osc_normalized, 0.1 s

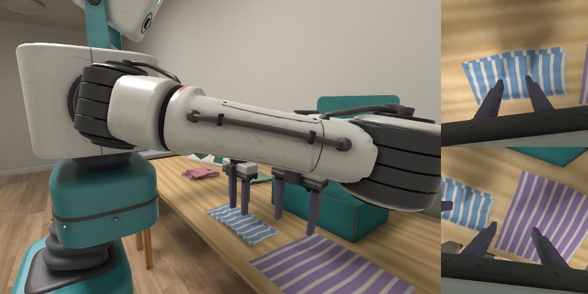R 451 -204 96, 2 7 -100, 21 -98 -6, 80. L 434 13 48, 0 0 -100, 5 -100 0, 50. Base. Camera 3 -558 405, 52 83 -20, 85 -53 0

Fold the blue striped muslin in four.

[0.000, 0.000, 0.000, 0.000, 0.000, 0.000, -0.25, 0.001, -0.004, -0.041, 0.006, 0.004, 0.010, 0.28, 0.000, 0.000, 0.000]
